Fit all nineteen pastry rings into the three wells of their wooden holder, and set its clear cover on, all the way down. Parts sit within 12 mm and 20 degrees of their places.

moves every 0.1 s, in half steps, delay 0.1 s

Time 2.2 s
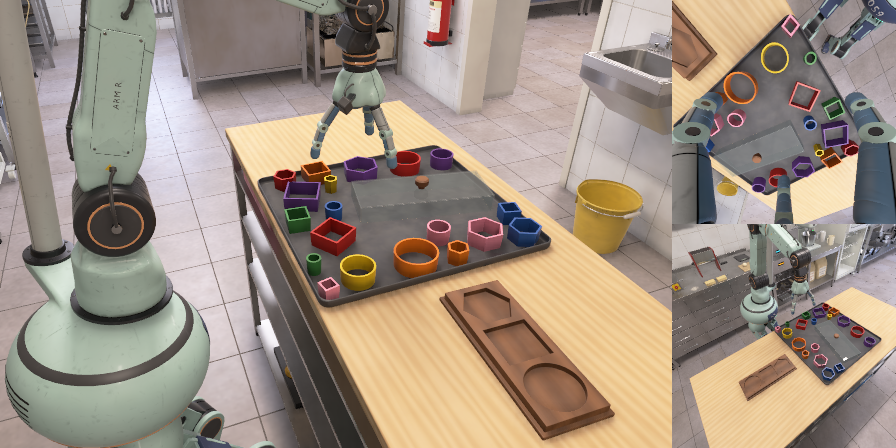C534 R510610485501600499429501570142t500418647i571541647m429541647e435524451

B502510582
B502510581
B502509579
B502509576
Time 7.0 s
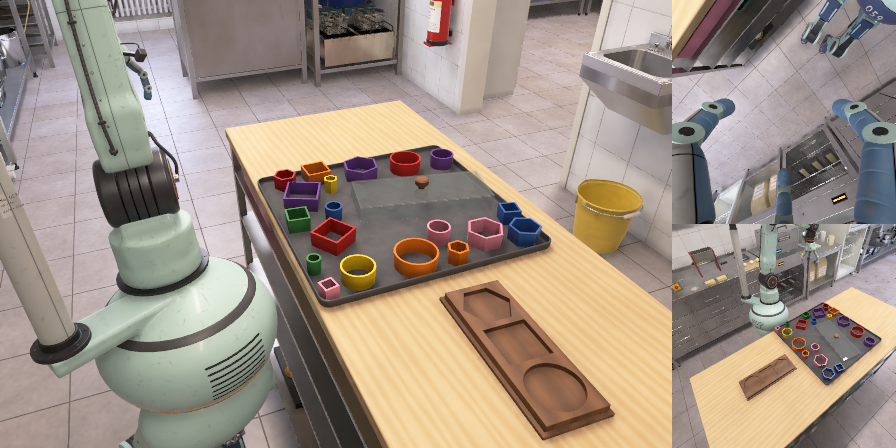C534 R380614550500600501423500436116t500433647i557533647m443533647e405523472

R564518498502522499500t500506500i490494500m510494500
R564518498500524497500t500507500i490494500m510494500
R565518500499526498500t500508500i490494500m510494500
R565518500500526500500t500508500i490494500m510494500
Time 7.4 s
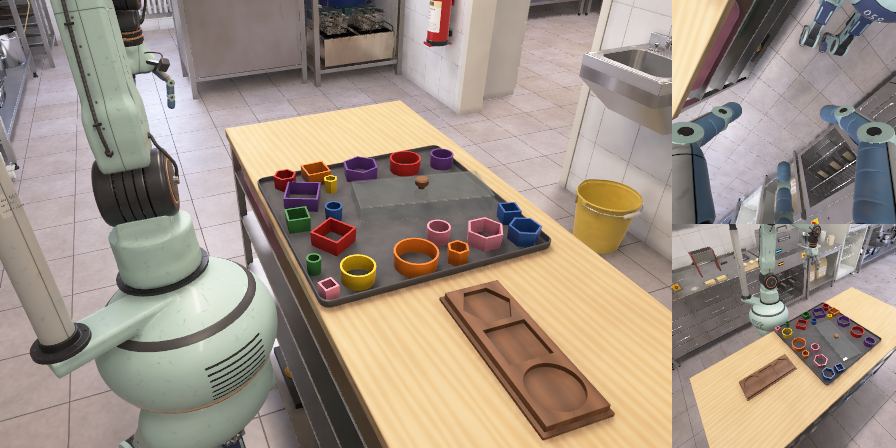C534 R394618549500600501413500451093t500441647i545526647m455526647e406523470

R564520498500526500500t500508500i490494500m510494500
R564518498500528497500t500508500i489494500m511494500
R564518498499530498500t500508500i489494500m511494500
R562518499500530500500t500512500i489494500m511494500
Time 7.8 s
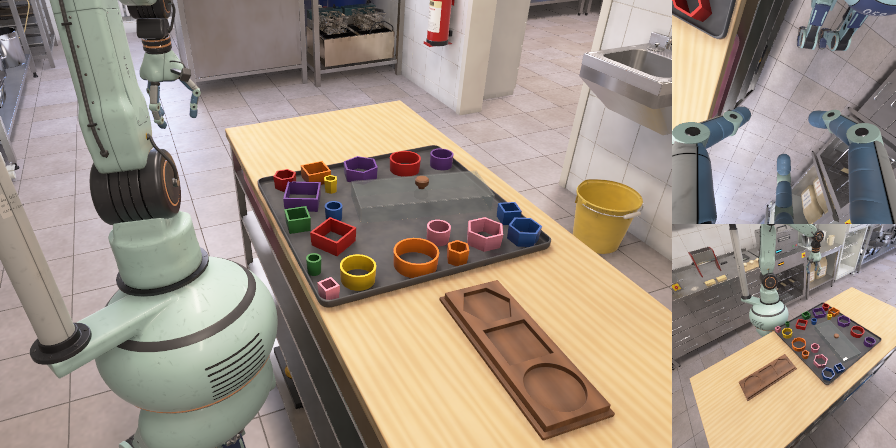C534 R408622549500600500405500470067t500451647i533519647m467519647e408523471

R564520498500530497500t500512500i495497500m505497500
R564518498500530497500t500512500i495497500m505497500
R565518500500530500500t500512500
R564518498500532500500t500503499i493496498m507496498
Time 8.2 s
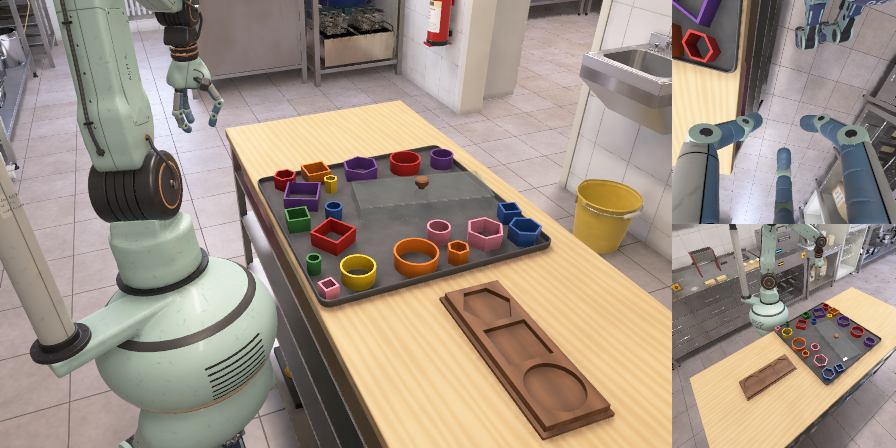C534 R422626549499600500400499492045t500466647i525514647m475514647e409523473

R564518498499532498500t500511496i484491493m517491493
R564518498500532497500t500504499i496498499m504498499
R562520499500532497500t500510497i492495496m508495496
R561520498499530498500t500498502i509505503m490505503
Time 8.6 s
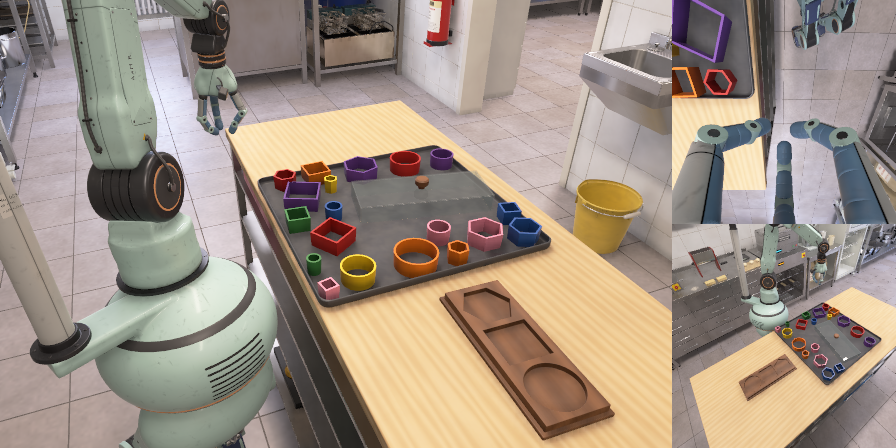C534 R436630548500600500401499517024t500475645i515509644m485509644e412524477

R564518498500530500500m491505503
R564518498502530499500
R564518498500530497500t500499501
R562518499499530498500
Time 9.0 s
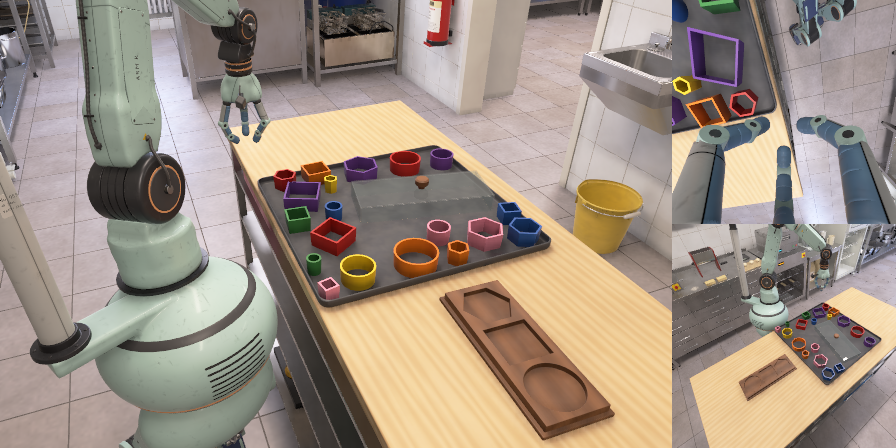C534 R449634548499600500407499537035t500473646i522512646m478513646e417525482

R562520499499530498500
R564520498500528500500
R564518498502528499500
R564518498500526497500
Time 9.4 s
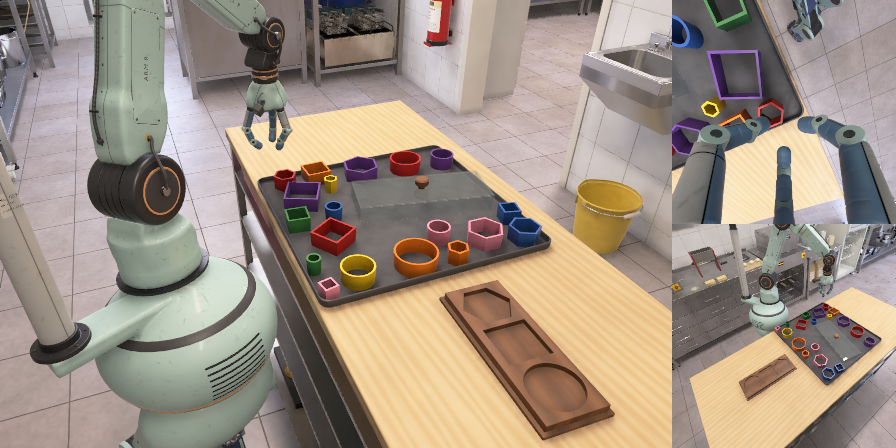C534 R464639547499600500419499559037t500473647i523513646m477513647e423528488

R564520498499524498500
R564518501500524500500
R564518498500522500500
R564518498500520497500
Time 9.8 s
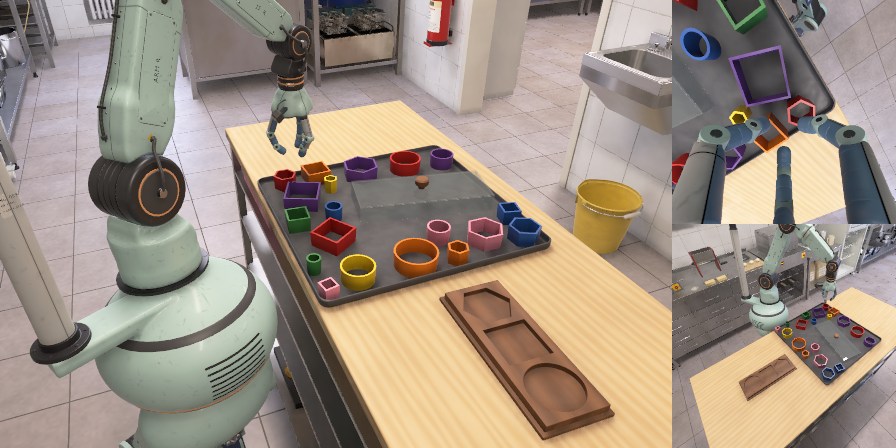C534 R478643547499600500431499573037t500473647i523513646m477513647e431531493

R564520498500520497500
R561520498500518500500
R554516499500514500500
R544512499500510497500
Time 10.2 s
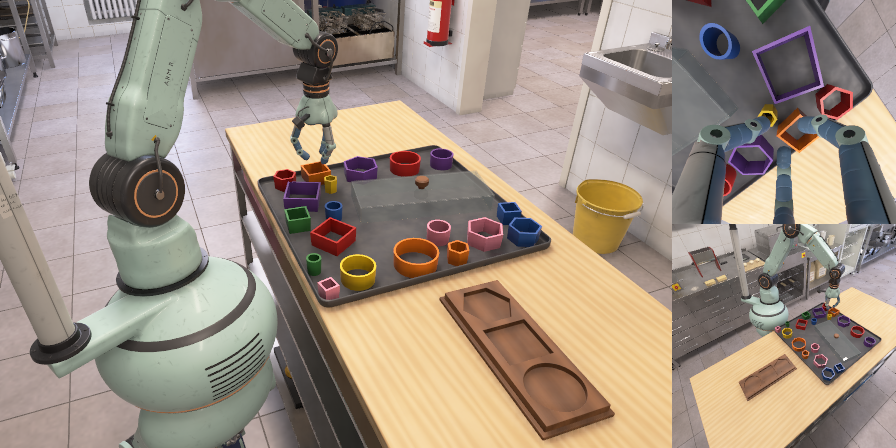C534 R492647546499600500442500582037t500473647i523513646m477513647e440535497

R523506499
R507502499500502500500
R500500500
hold
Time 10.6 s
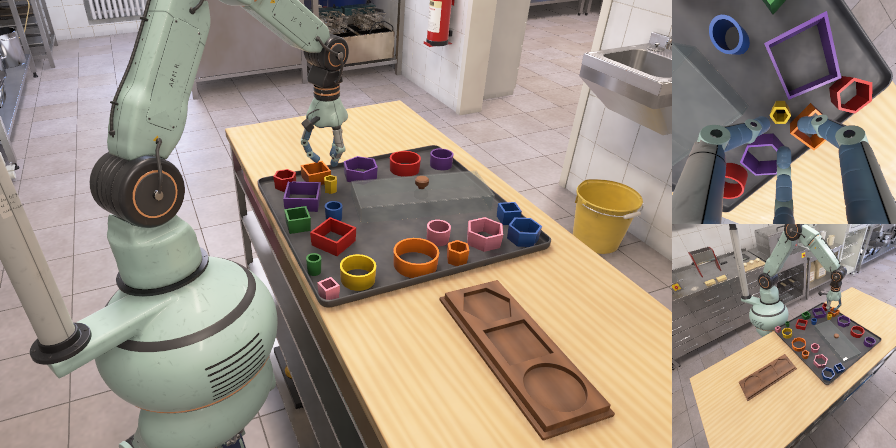C534 R496648546500600500445500584037t500473647i523513646m477513647e444537499

R500504500
R502518499
R506534498
R506540498
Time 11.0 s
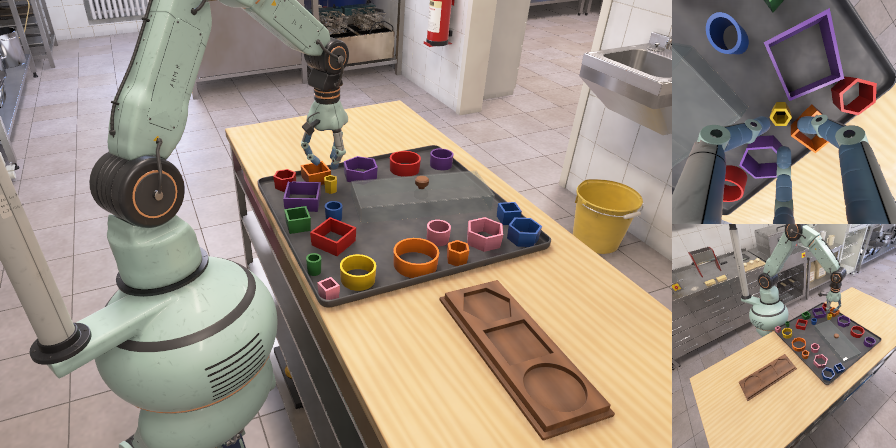C534 R497651546500600500445500584037t500473647i523513646m477513647e445537499

R506536498
R503522497
hold
hold
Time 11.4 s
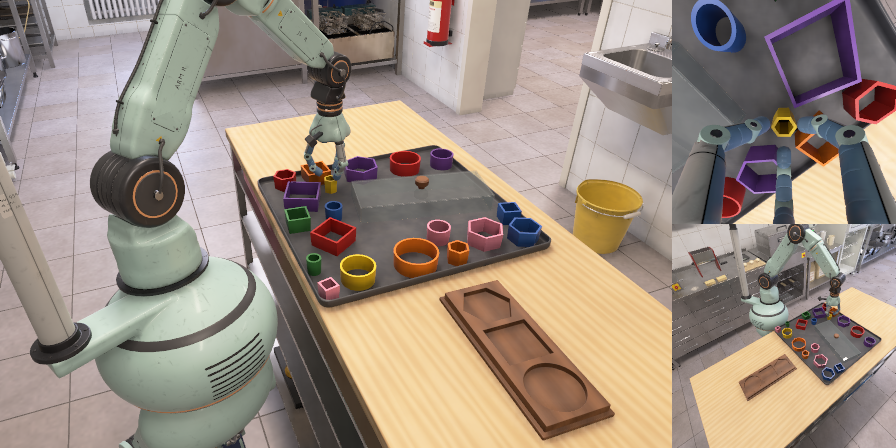C534 R498657546500600500445500584037t500473647i523513646m477513647e448540502

hold
R500506500502498499500
R498514501
R498520501
R500524500t500505500i497498501m504498500
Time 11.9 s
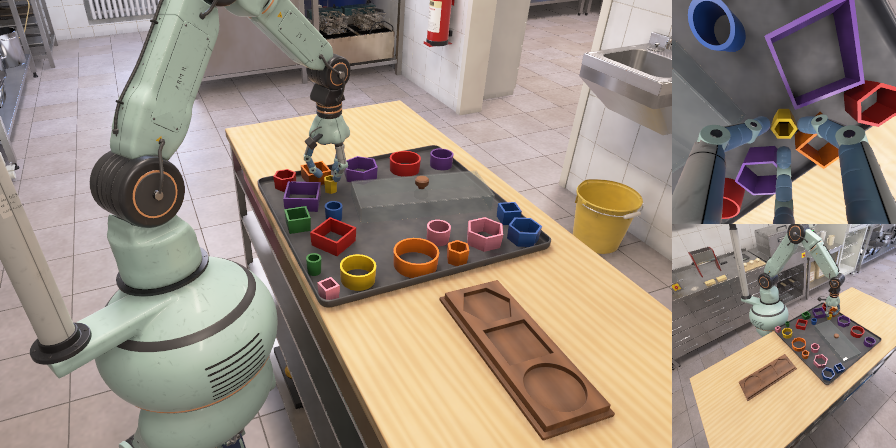C534 R498658546500600500444500583037t500473647i523513646m477513647e448540502

R500522500
R500516500t500505500i496498500m504498500
R500508500t500505500i495497500m504497500
Ri495497500m504497500
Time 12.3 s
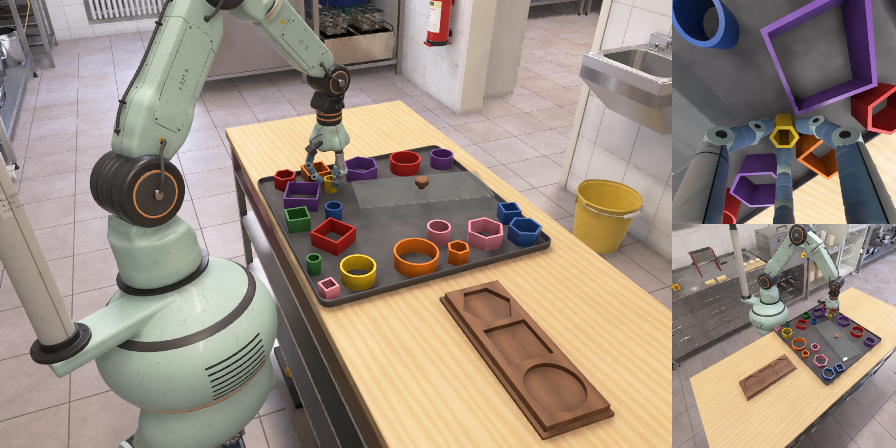C534 R498663546500600500444500583029t500478647i520512647m480512647e449542504

Rt500503498i496498498m504498498
Rt500508496i490494495m510494495
R500498500t500512494i484491491m516491491
R500480500t500512494i484491491
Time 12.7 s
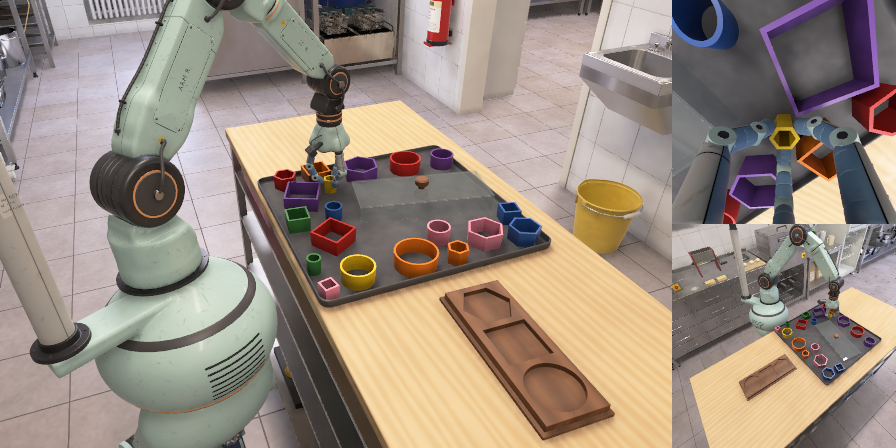C534 R498663546500600501444500583026t500480646i518511647m481511647e449542504

R502460496
R511440482
R526430465
R546448434498504501500
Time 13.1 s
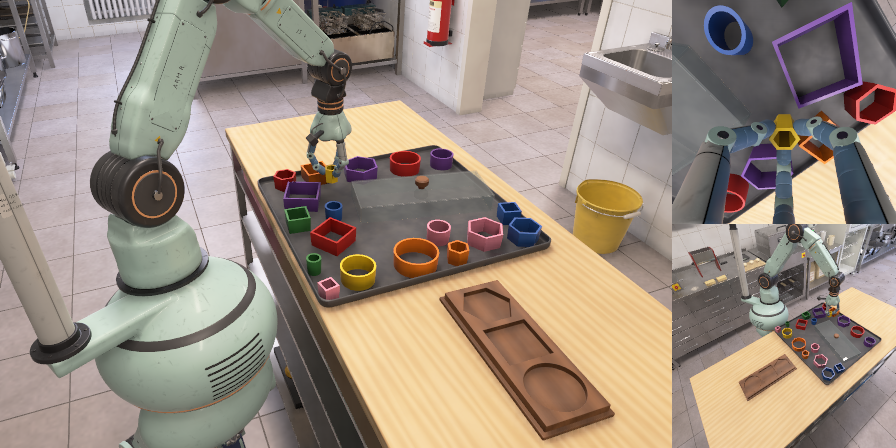C534 R499655544500600501444500583024t500481646i518510646m482510646e447539500

R563476407498506501500
R572492397500506500500
R572498394499506498500
R572500394499508498500
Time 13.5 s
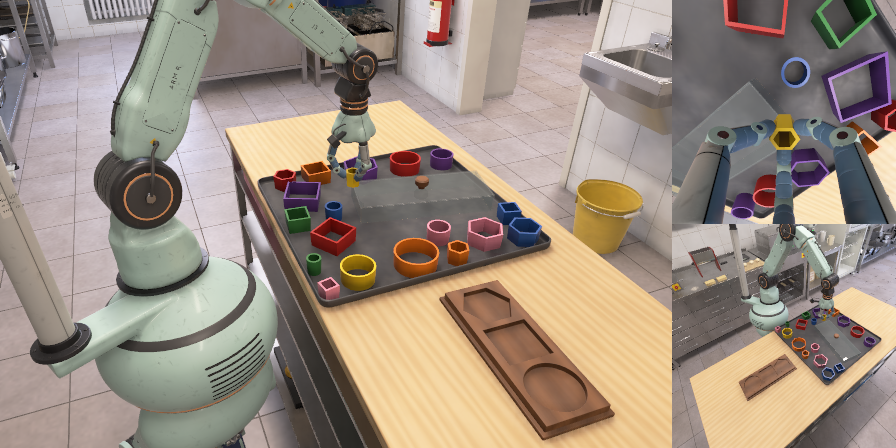C534 R513648523500600501448499585024t500481646i518510646m482510646e451535491

R572500394499508498500
R572502394499508498500
R573502391499508498500
R572502394498508501500
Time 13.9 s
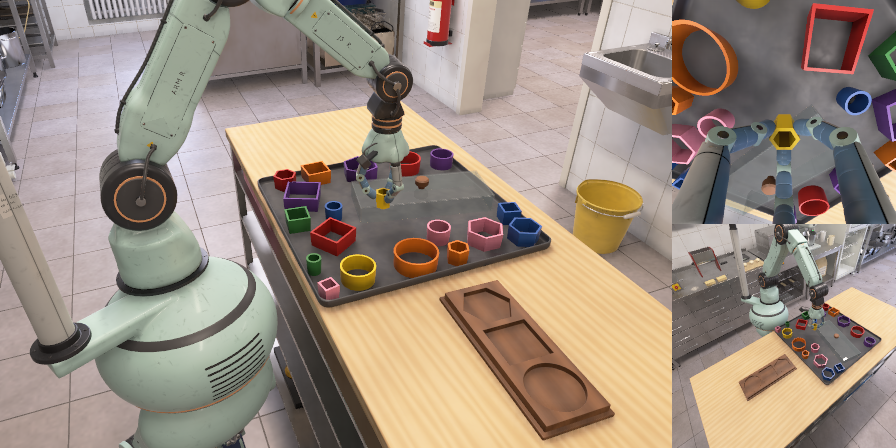C534 R527648503500600501452499588024t500481646i518510646m482510646e459535482

R571502395498508501500
R572502394499508498500
R574500393499510498500
R572500394499508498500
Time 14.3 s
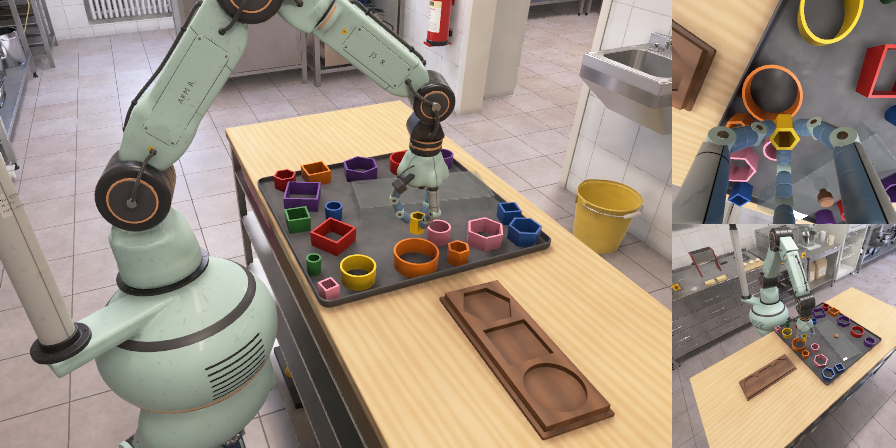C534 R544648476499600501459499591024t500481646i518510646m482510646e470539471

R571502395499508498500
R572508397499508498500
R571516398499506498500
R561526409499504498500
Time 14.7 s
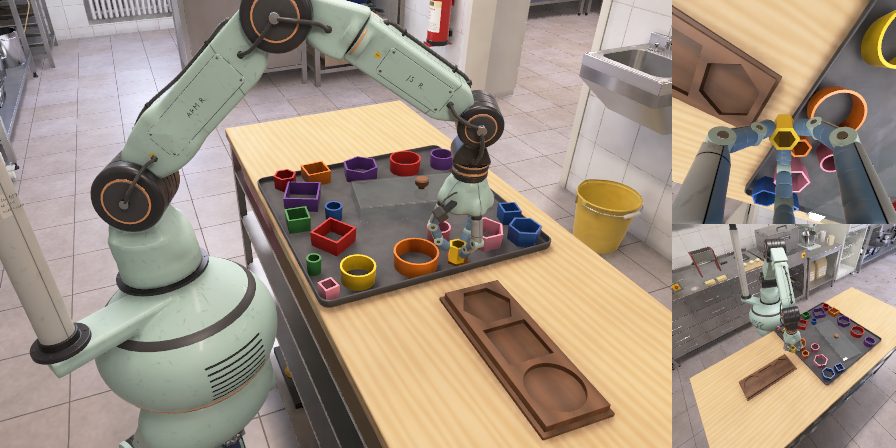C534 R560649453499600501464499593024t500481646i518510646m482510646e482546460

R552532425499504498500
R538530446
R526524465
R511512482
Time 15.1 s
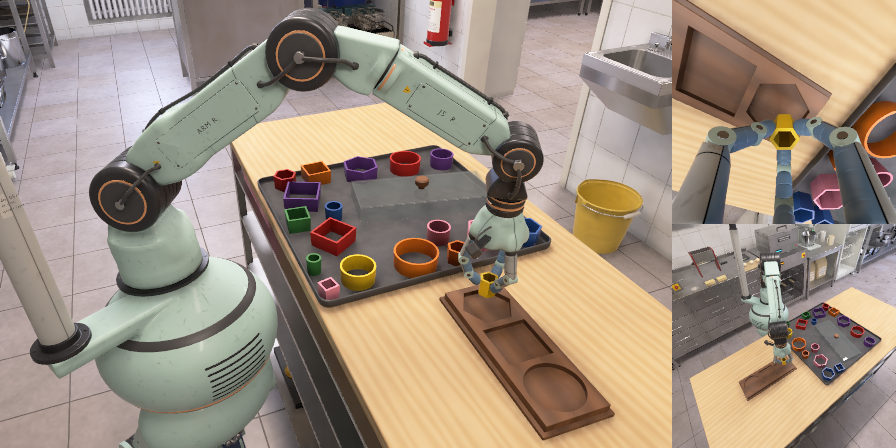C534 R570655438499600501466499594024t500481646i518510646m482510646e492557450

R503504495
hold
R501500502499502498500
hold
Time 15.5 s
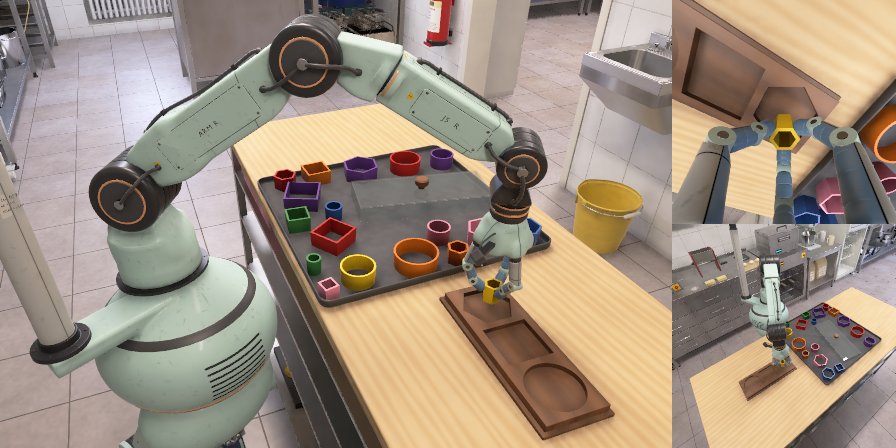C534 R571656436500600500466499594024t500481646i518510646m482510646e493559449

hold
R492502496502498499500
R486506493
R490508495
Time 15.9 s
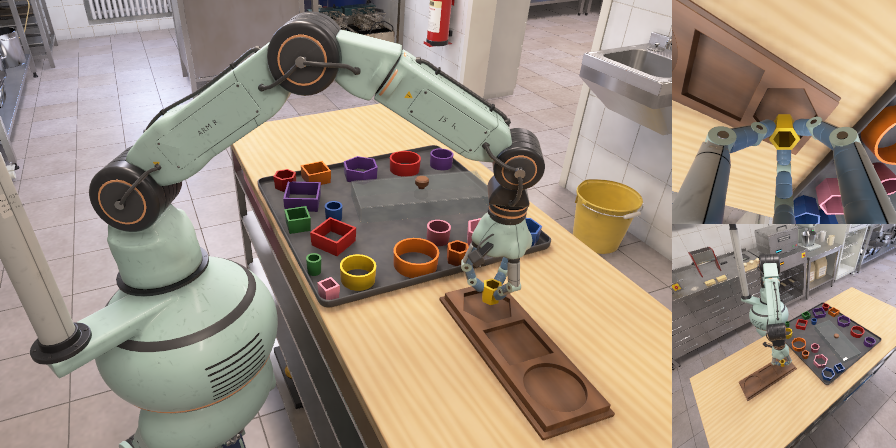C534 R570656436501600501466500594024t500481646i518510646m482510646e492558449

R496512498501500502500
R500518500
R500520500t500508497i489493494m512493494
R500516500t500503499i496497498m504498498
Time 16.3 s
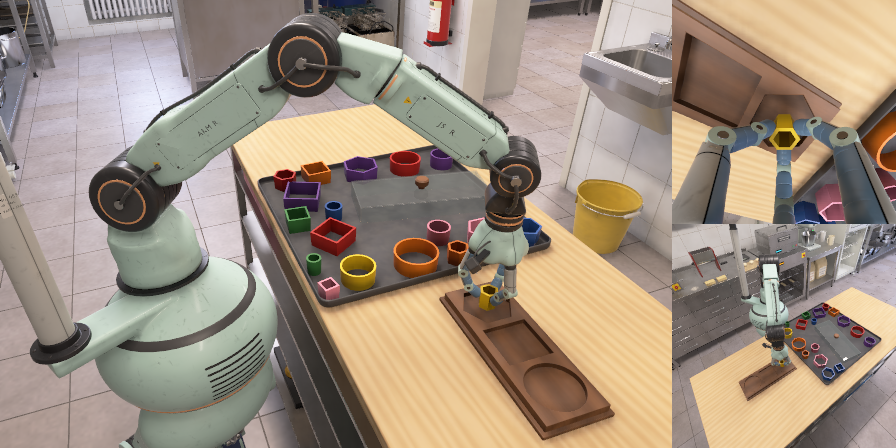C534 R569659436500600501466499594024t500480646i518510646m482510646e493558448

R500508500t500499500i501501500m499501500
Rt500497500i502502500m497502500
Rt500496500i503502500m496502500
hold
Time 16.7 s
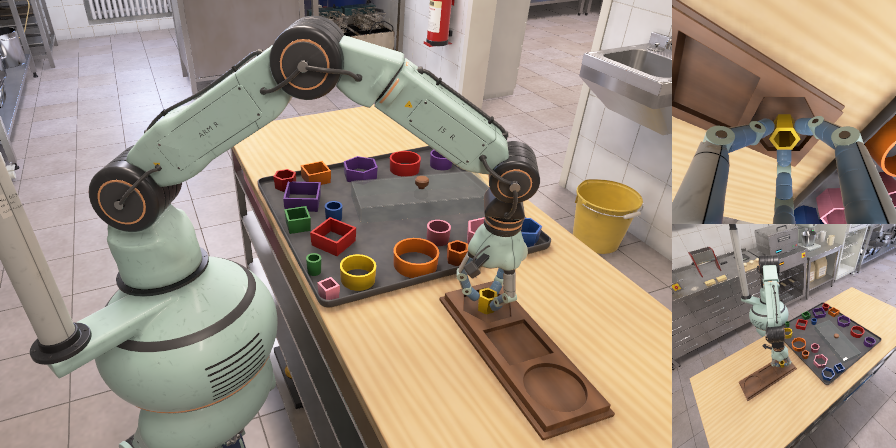C534 R569661436500600501466499594030t500478646i520512646m480512646e493559448

Rt500498500i502501500
R500498500t500498500i502501500
R498480501t500498500
R491460502t500495500i504502500m497502500
R457454505500506500500
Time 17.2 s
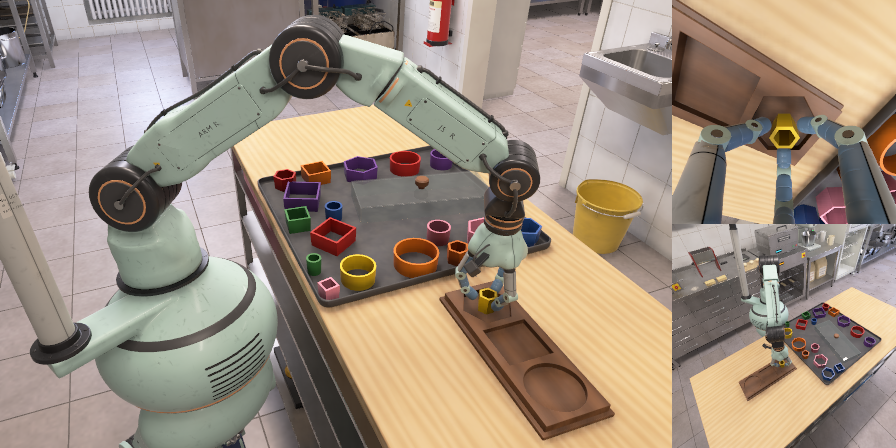C534 R569659436500600501466499594036t500474646i523513646m477513646e493558448

R417464510500516500500
R387478515500524500500
R372490517498528501500
R368498518500534503500
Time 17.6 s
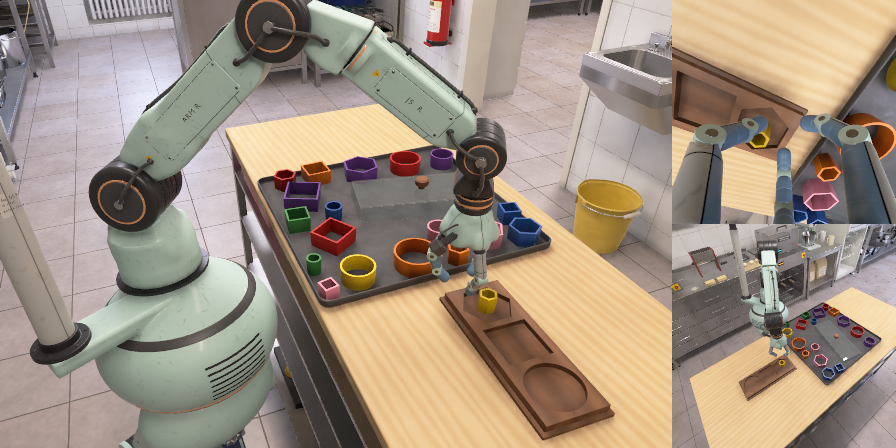C534 R553652438501600501476499597043t500470646i526515646m474515646e480544451

R365500517500536503500
R364502519500536503500
R367506519498534504500
R380514516498528504500
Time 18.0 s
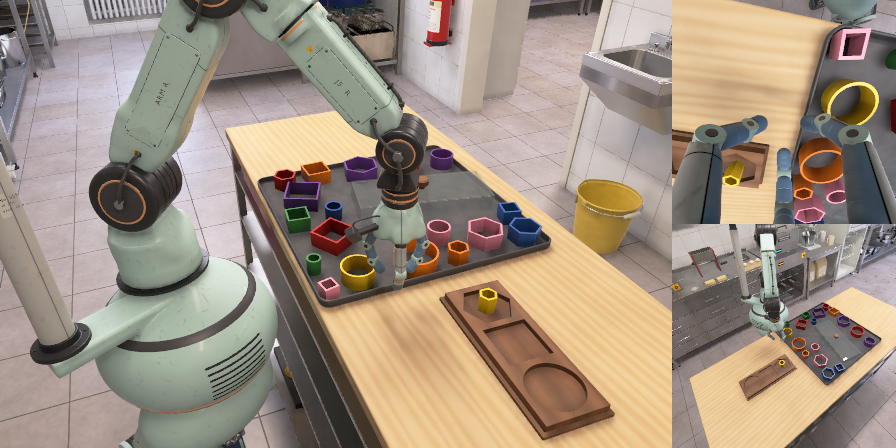C534 R524652442502600501502499600044t500470646i526515646m474515646e461531455

R398522513500522503500
R424522509500516503500
R448518507500510503500
R474508504
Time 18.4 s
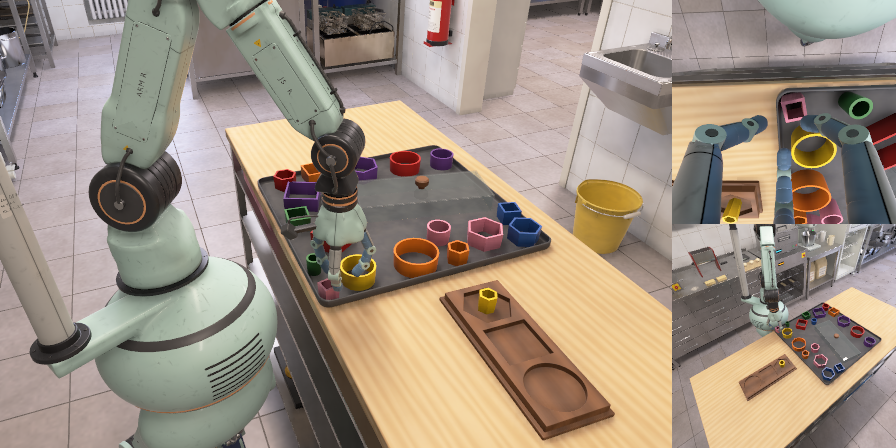C534 R502656445501600500519500598044t500470646i526515646m474515646e449526457

R493502501
hold
hold
R497500500
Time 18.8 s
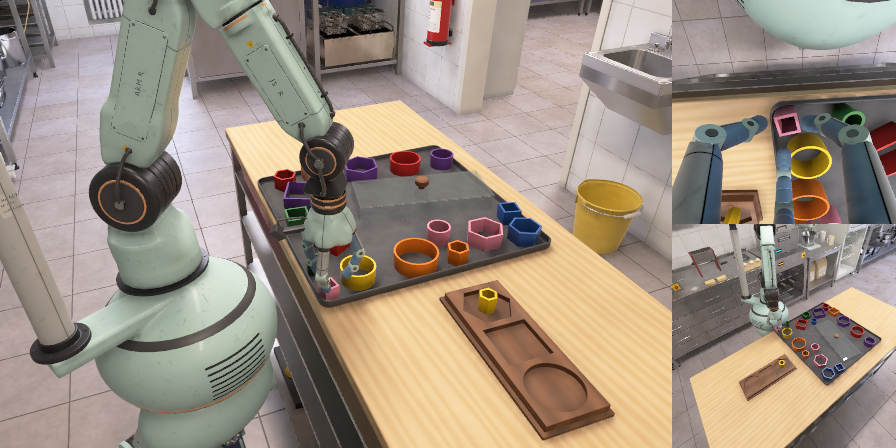C534 R498657446500600500521500598044t500470646i526515646m474515646e448526457

R493502498
R493508498
R497514500
R500522500
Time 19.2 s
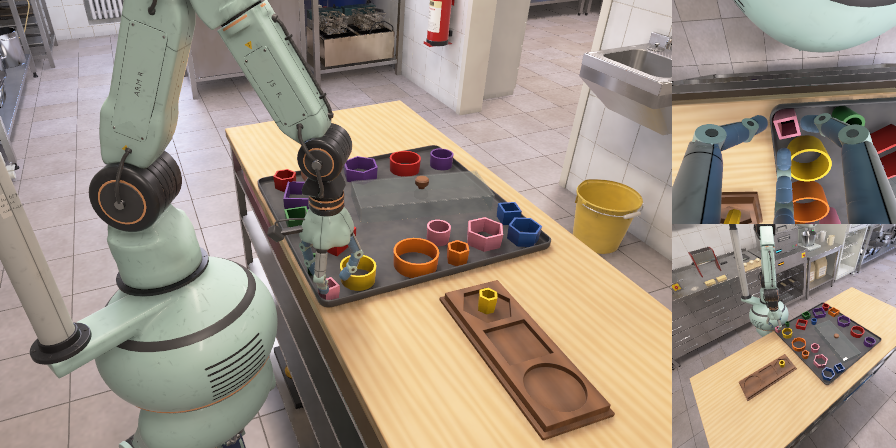C534 R497658445500600500521500598044t500470646i526515646m474515646e448526457

R500526500t500504500i496498500m504498500
R500522500
R500516500t500504500i496498500m504498500
Rt500504500i496498500m504498500
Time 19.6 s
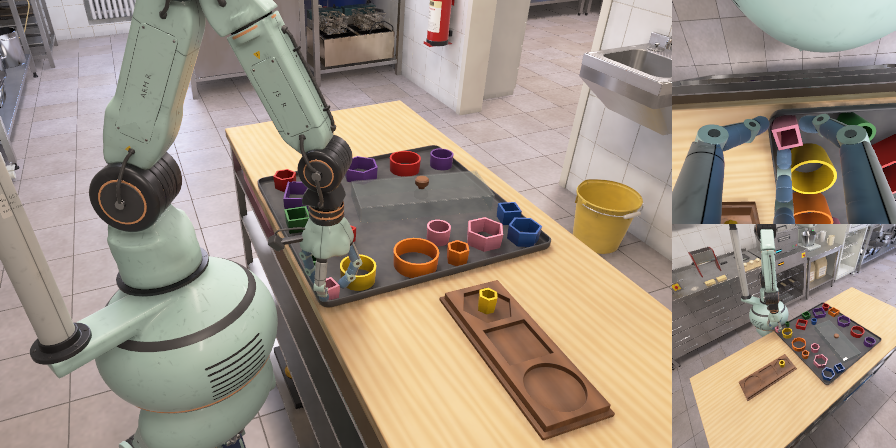C534 R497662445500600500521500598040t500472646i524514646m476514646e453527457

Rt500504500i496498500m504498500
Rt500500501i499499500m501499500
Rt500503499i495497498m505497498
Rt500507497i491494496m509494496
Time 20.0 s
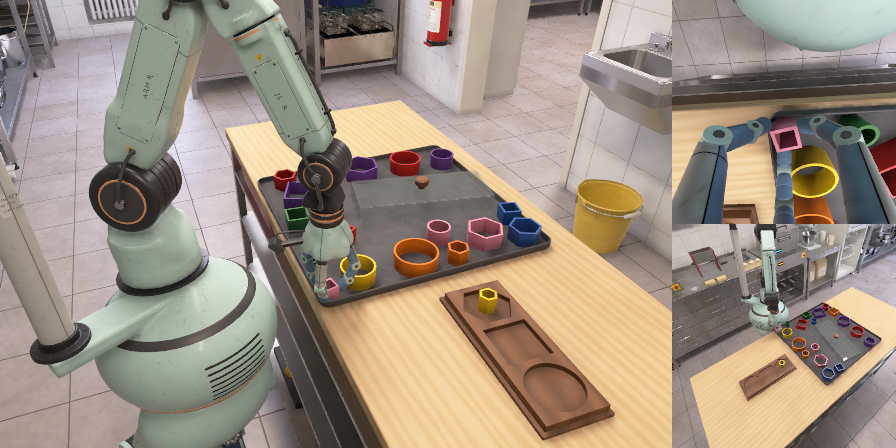C534 R497664445500600500521500598034t500475647i521513647m479513647e453528457

Rt500508496i489494495m511494495
R500498500i490494495m510494495
R500482500
R504464499
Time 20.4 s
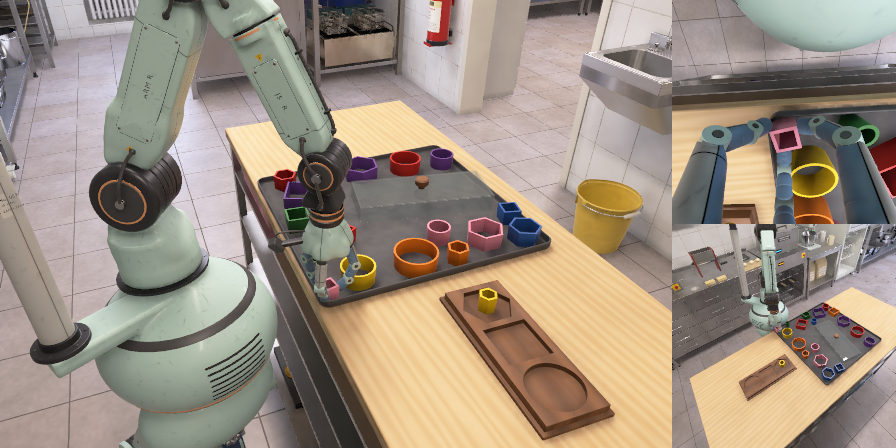C534 R497663445500600500521500598031t500476646i520512646m480512646e453528457

R523454491500502500500m509495496
R551454480
R582472467500504500500
R604490459500508500500
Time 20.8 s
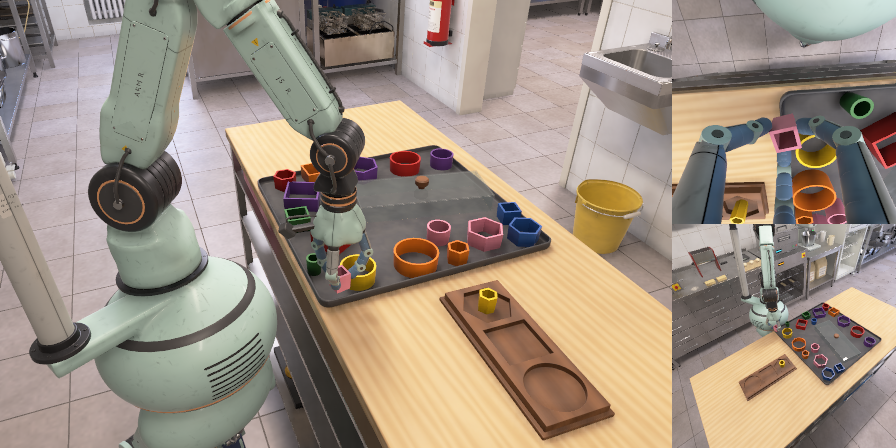C534 R505654442500600500522500597031t500476646i520512646m480512646e449526456

R610500456500510500500
R611500455499510498500
R611500455499510498500
R611502455499512498500
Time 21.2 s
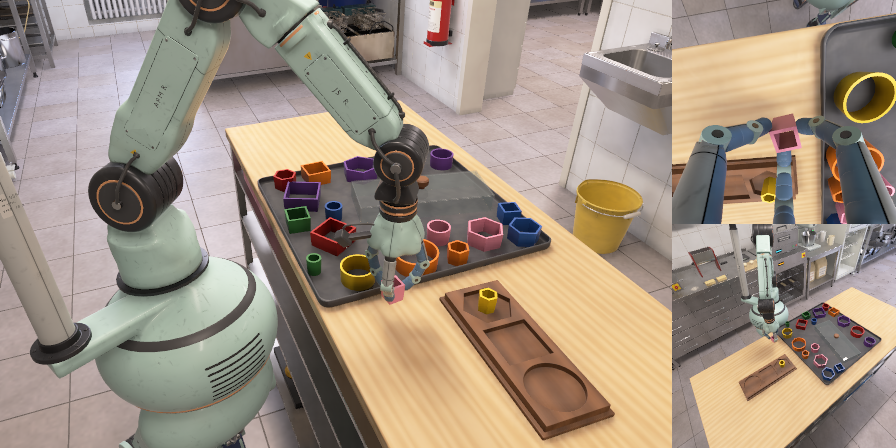C534 R526653434499600500528500596031t500476646i520512646m480512646e464533451

R611504455497512497500
R611504455499512496500
R610504456500510497500
R608506458499510498500
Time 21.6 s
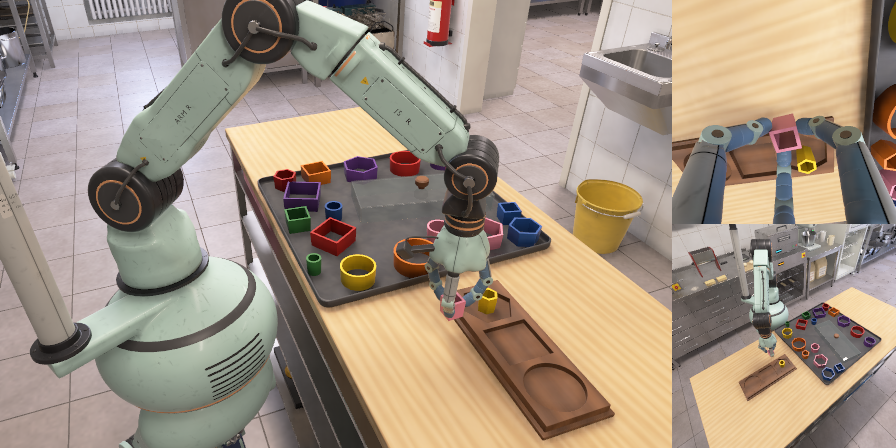C534 R550653424500600499537501593031t500476646i520512646m480512646e480545444

R598510461499508498500
R581512468500506497500
R559510476t500508497i492494496m508494496
R541508483
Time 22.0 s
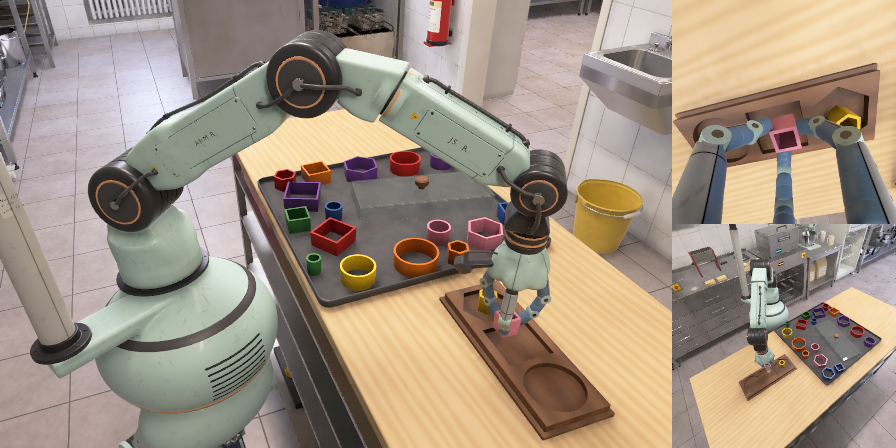C534 R572655414500600499543501590031t500476646i520512646m480512646e494561438

R522504492
R507502499499500498500
hold
hold
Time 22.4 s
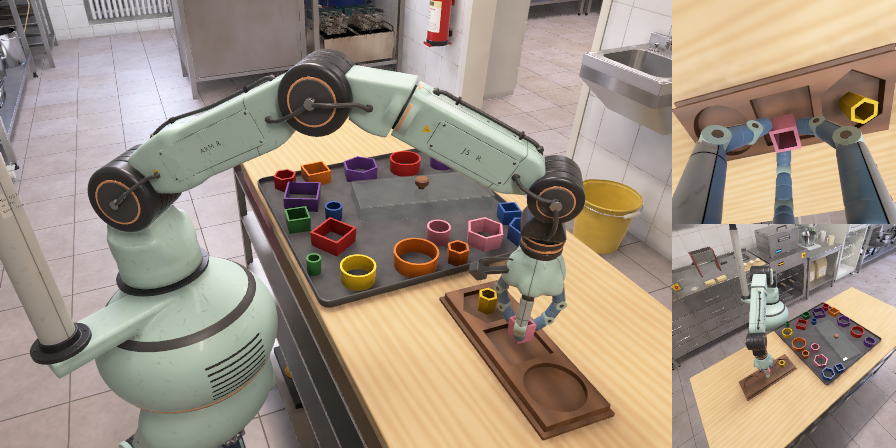C534 R576656413500600499543501590031t500476646i520511646m480511646e497568436

R500508500
R498518501500502500500
R498522501
R500520500t500506498i494496497m506496497
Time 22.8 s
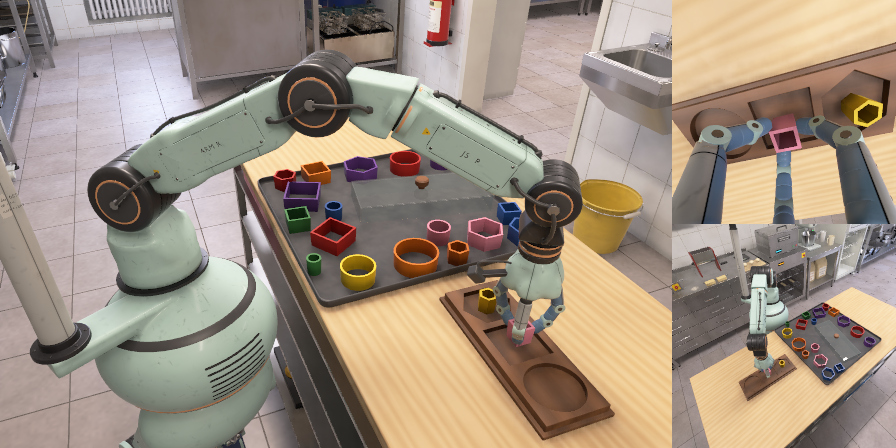C534 R576658413500600499544501590031t500476646i520511646m480511646e497568436

R500516500t500502499i498498499m502498499
R500510500t500499500i501500500m499500500
Rt500497500i503501500m497501500
Rt500496500i503502500m497502500
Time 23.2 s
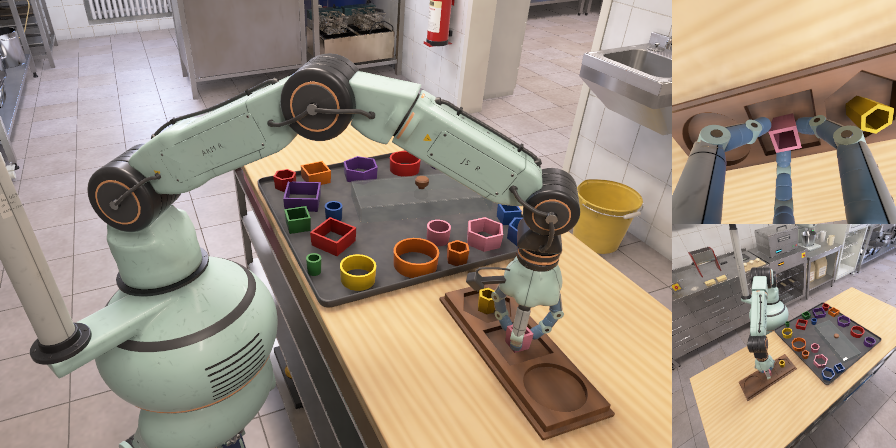C534 R576661413500600499544501590034t500474646i521512646m479512646e498569436

hold
Ri503502500m497502500
R500498500
R500482500t500499500
R496462501t500500501
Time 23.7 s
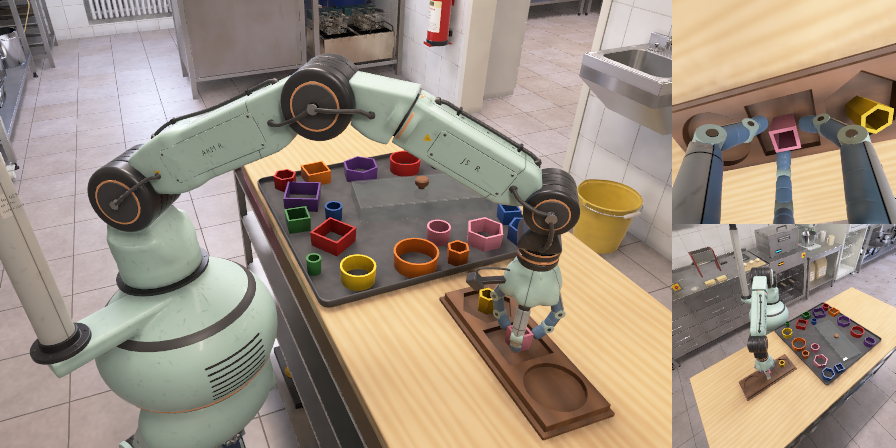C534 R576661413500600499544501590042t500470646i525514646m475514646e498569436

R475450514t500503499i496498499m504498499
R449448530t500503501i498499501m502499501
R424464549t500502500i497499500m503499500
R404484560501502502500i500500501m500500501
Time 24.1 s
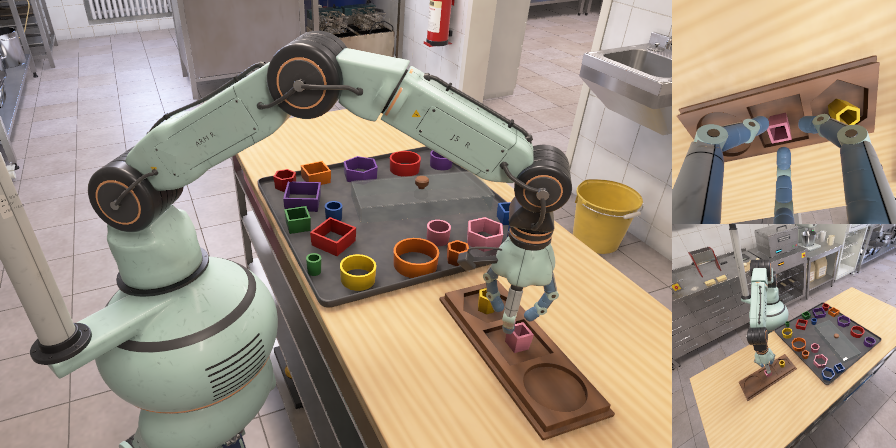C534 R573653415501600499544501590039t500472646i524514646m476514646e492559439

R396494562
R394496564500502503500
R393498565
R391498566501502502500
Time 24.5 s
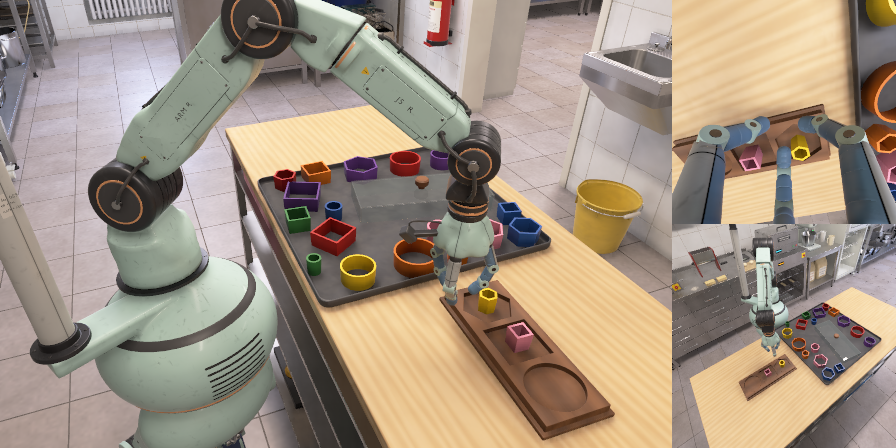C534 R549649430501600499545501589038t500473646i524513647m477513647e477542448

R393498565501504502500
R393500565
R394500564501502502500
R394500564
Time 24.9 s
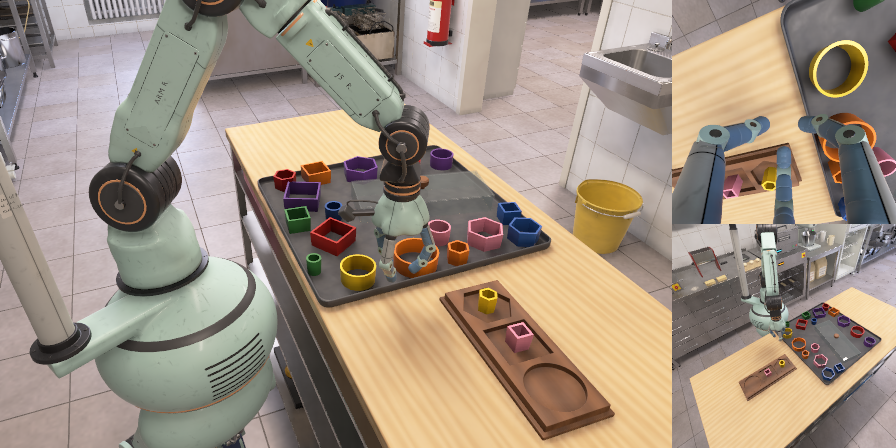C534 R526649444501600499546501589038t500473646i524513647m477513647e460531456

R395506565503502503500
R398514563
R410524555501502502500
R427530544
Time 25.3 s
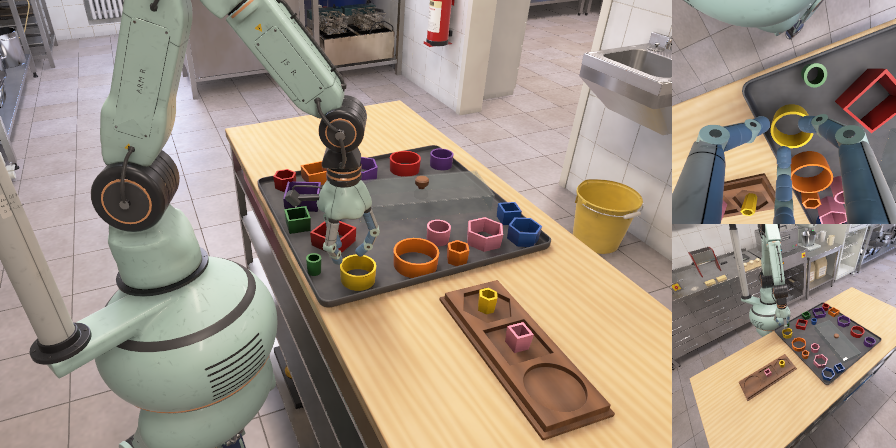C534 R503651458501600499548500588038t500473646i524513647m477513647e444525463

R446530533
R464522523
R481512511501502502500
hold
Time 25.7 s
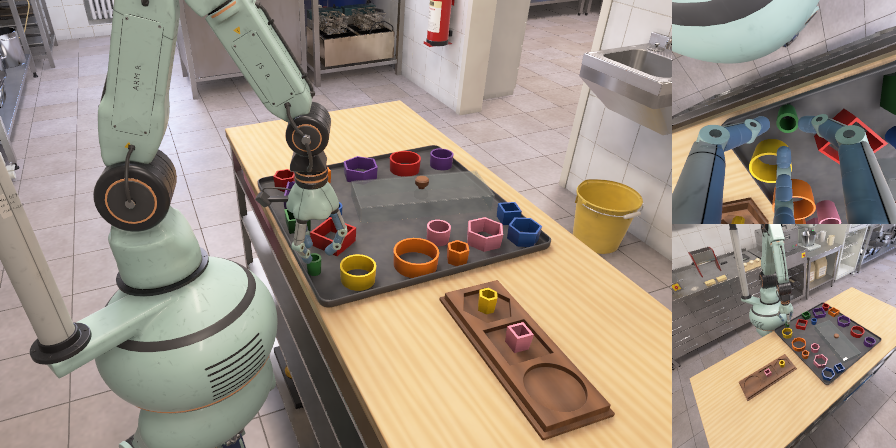C534 R490657466501600500548500588038t500473646i524513647m477513647e440524467

hold
hold
R504506502
R504512502
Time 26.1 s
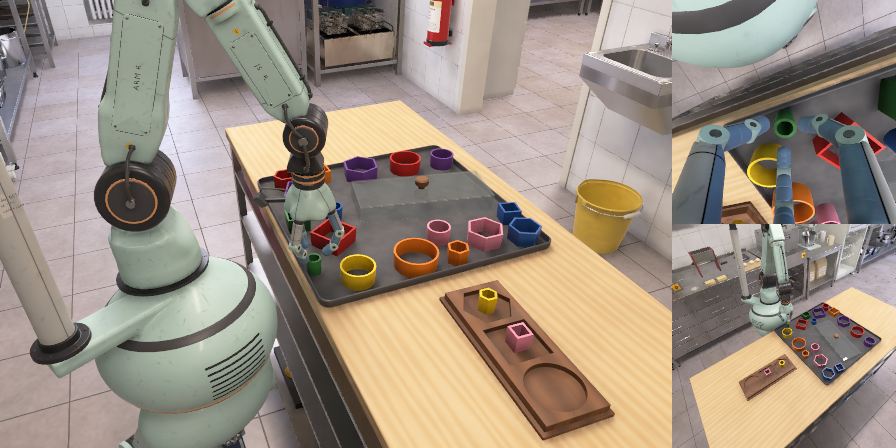C534 R489658466501600500549500587038t500473646i524513647m477513647e440524467

R501520502
R500524500t500505500i495498500m505497500
R500522500
R500516500t500505500i495497500m505497500
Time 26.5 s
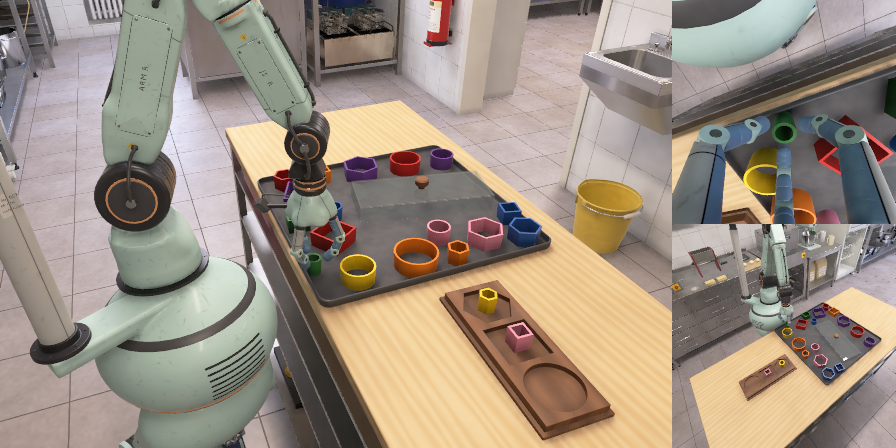C534 R490662467500600500549500587036t500474646i523513647m477513647e444526468

Rt500505500i495497500m505497500
Rt500501500i499499499m502499499
R500500500t500505497i493496496m507496496
Rt500509495i487492493m513493493
